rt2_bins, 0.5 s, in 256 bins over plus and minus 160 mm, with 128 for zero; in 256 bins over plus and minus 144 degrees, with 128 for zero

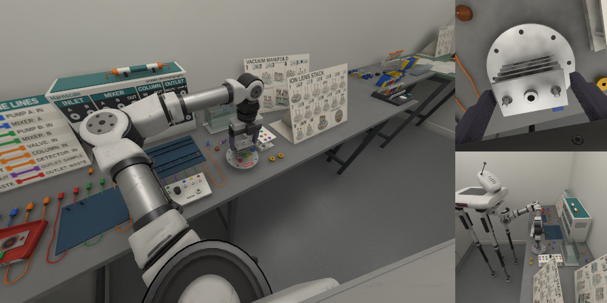R 660 -199 95, 0 0 -100, 15 -99 0, 89. Base. Camera 248 -21 505, 67 -18 -71, -26 -96 0

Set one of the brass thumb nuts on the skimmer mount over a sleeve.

0 128 128 145 128 128 128 48 128 128 128
